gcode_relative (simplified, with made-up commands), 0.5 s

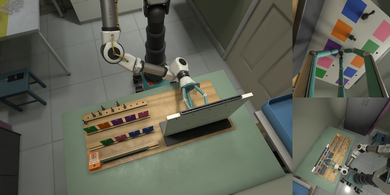R 599 106 132, 99 11 5, -5 -1 100, 25, tips 0 -19 200, 16 9 200, -16 9 200. Base. Camera 851 -149 889, -44 3 -90, 13 99 -4

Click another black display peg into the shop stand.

G91 G1 X-44.7 Y-8.2 Z0.2 A-0.6 B3.1 C0.0 S24.5
